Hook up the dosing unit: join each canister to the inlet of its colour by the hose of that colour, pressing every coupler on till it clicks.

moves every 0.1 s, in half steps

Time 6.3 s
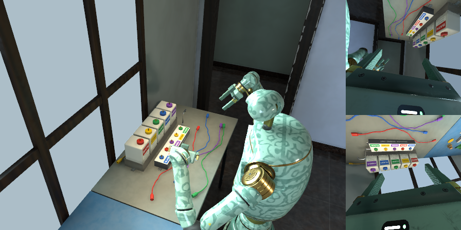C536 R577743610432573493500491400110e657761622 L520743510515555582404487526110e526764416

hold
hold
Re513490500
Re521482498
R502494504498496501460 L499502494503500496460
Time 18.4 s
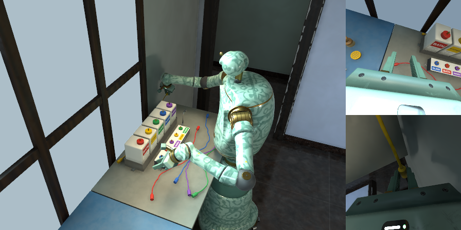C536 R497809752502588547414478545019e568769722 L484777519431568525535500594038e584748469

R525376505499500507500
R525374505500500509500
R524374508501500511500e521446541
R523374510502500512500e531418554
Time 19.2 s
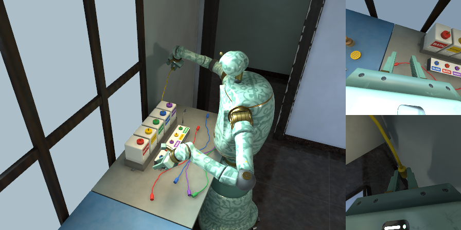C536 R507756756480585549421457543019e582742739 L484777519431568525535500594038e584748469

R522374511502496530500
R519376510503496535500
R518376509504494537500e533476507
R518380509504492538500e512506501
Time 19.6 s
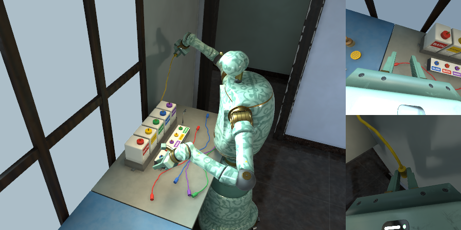C536 R511729758457576549433437539019e590732742 L484777519431568525535500594038e584748469

R517388511503494539500e492518497
R517398511503496539500
R516404509504496537500
R514410509503494535500
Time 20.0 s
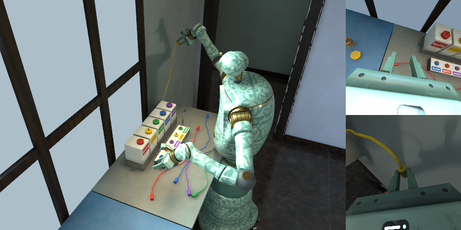C536 R515707760436560548452420535019e589735742 L484777519431568525535500594038e584748469

R513418507503494532500
R512430505502496530500
R509438504502498529500
R509442504502496526500e485502497
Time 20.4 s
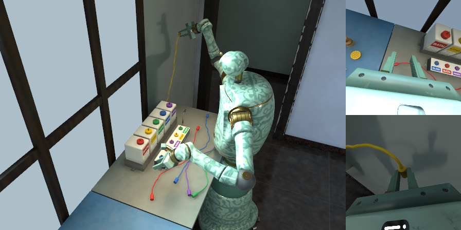C536 R517692761423543546470411533019e587735741 L484777519431568525535500594038e584748469

R509444504503496523500e480500497
R511446503501496524500e487500498
R508448503501496524500e493496499
R509450504502498521500e493496499
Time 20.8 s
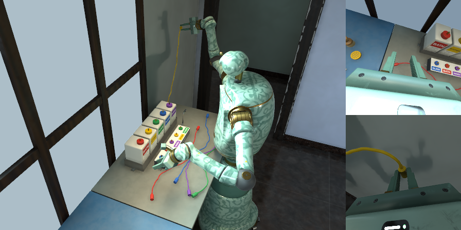C536 R519681762415529544484406531019e585734741 L484777519431568525535500594038e584748469

R507462501501498515500e493496499
R505474502501498511500
R503488501
hold
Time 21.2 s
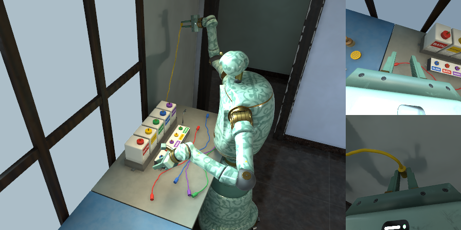C536 R520676762413523544490405530019e584733741 L484777519431568525535500594038e584748469

hold
hold
B499501499
B495504494
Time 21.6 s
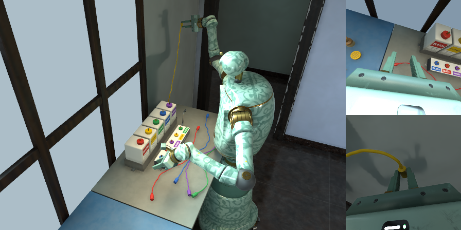C536 R520676763413523544490405530019e584733741 L484777519431568526535500594038e584748469

B489510487
B483516480
B478522473
B473527467
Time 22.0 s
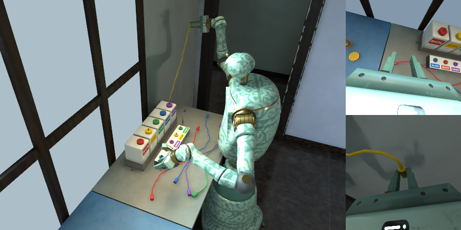C536 R539676760416523550492405531019e598733735 L486777520433568530541500591038e582748464

B469530462
B467532459
B465534457
B465534457
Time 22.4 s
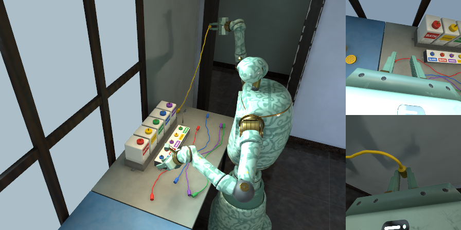C536 R572676752423523560496405531019e627733720 L490777520438568538553500585038e579748453

B466533458
B468531461
B472528465
B476524470
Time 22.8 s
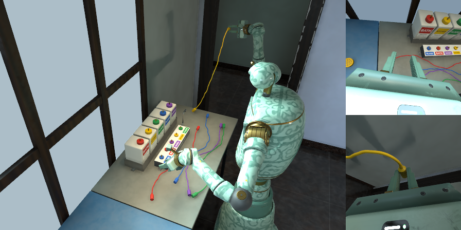C536 R602676741430523568500405531019e654733703 L494777520442568545562500579038e574748443

B480519476
B486513483
B493507491
hold
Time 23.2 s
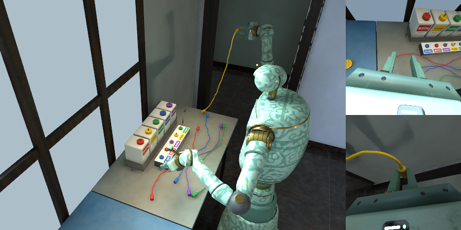C536 R613676736433523571501405531019e665733694 L495777520444568548565500576038e571748439

hold
hold
hold
hold
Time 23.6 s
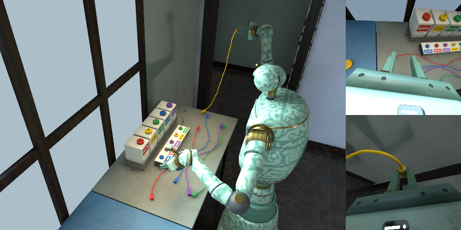C536 R612676736433523571501405532019e665733694 L495777520444568548565500576038e571748439

hold
hold
hold
hold
